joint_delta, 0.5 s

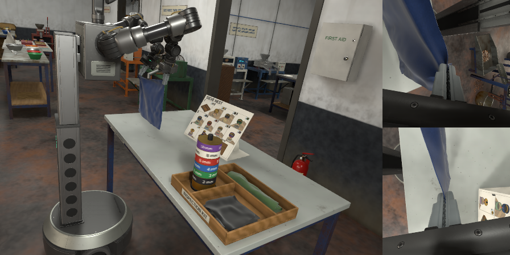R joints 116 18 -112 119 -54 17 86, 428 -72 336, -7 20 -98, 96 29 0, 2. L joints 114 31 -120 116 -57 48 -108, 359 182 339, -58 -18 -79, -80 30 52, 3. Torso joints 858. Base. Camera -227 -1581 654, 47 81 -34, 88 -46 12

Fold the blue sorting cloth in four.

R501498500505498495508503 L504501499512503484472497 B500500500
